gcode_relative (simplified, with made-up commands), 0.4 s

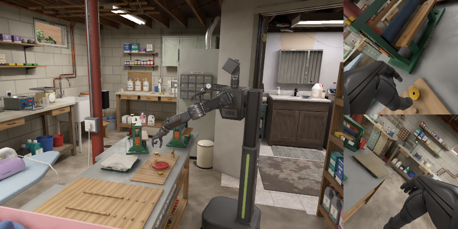R 543 -436 301, 14 13 -98, 93 32 17, 80, tips 13 -7 104, 17 86 105, 3 85 105, -11 86 102, -23 85 87. L 493 423 77, 0 0 -100, -97 -24 0, 26, tips 13 -13 104, 13 -66 105, 5 -37 62, -8 -34 55, -18 -33 50. Base. Camera -395 1860 667, 46 -86 -20, -88 -47 2

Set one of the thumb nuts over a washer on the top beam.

T1 G91 G1 X0.0 Y0.0 Z0.0 A0.0 B0.0 C0.0 S80.6
T2 G91 G1 X-0.5 Y0.2 Z0.4 A0.0 B0.0 C0.0 S25.2
